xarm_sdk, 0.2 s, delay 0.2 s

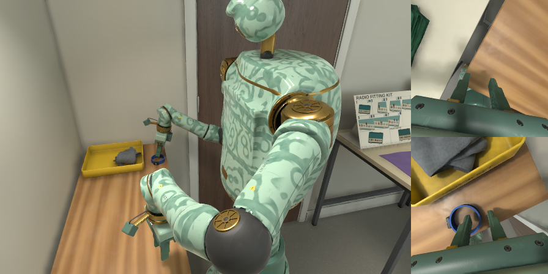R 352 -409 31, 24 -6 -97, -25 -97 0, 32. L 380 197 93, 6 0 -100, 31 -95 2, 38. Base. Camera 368 690 696, -19 -86 -48, -98 22 0
right.set_servo_cartesian([351.6, -409.5, 31.3, 180.0, -14.1, -14.2])
right.set_gripper_position(250)
left.set_servo_cartesian([379.5, 196.6, 92.8, 178.9, -3.1, 18.0])
left.set_gripper_position(294)
base.move(0.0, 0.0, 0.0)

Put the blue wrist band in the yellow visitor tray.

right.set_servo_cartesian([351.6, -409.9, 17.1, 179.8, -14.3, -14.2])
left.set_servo_cartesian([379.5, 196.6, 92.8, 178.9, -3.2, 18.0])
base.move(-0.1, 0.0, 0.0)
